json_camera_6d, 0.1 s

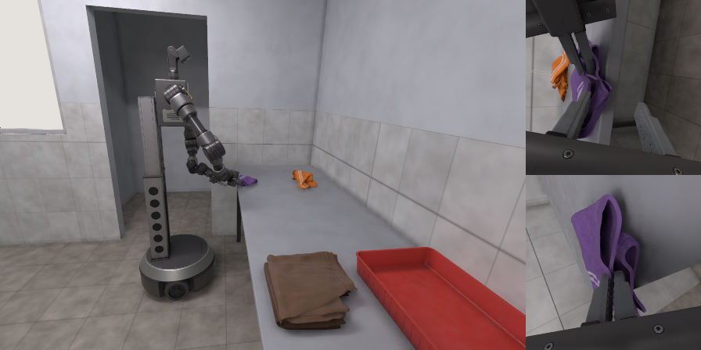R -171 45 1838, 39 22 89, -25 96 -13, 5. L -269 47 1869, 89 44 6, -44 85 30, 56. Base. Camera 638, 4 -95 -30
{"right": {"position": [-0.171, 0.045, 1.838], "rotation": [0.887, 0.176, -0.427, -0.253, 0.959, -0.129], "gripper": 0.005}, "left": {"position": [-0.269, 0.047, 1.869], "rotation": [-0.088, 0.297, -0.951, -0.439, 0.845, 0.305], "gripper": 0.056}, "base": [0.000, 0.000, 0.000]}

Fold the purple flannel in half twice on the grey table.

{"right": {"position": [-0.172, 0.044, 1.841], "rotation": [0.886, 0.178, -0.428, -0.253, 0.959, -0.126], "gripper": 0.002}, "left": {"position": [-0.253, 0.049, 1.863], "rotation": [-0.009, 0.302, -0.953, -0.441, 0.854, 0.275], "gripper": 0.058}, "base": [0.000, 0.000, 0.000]}
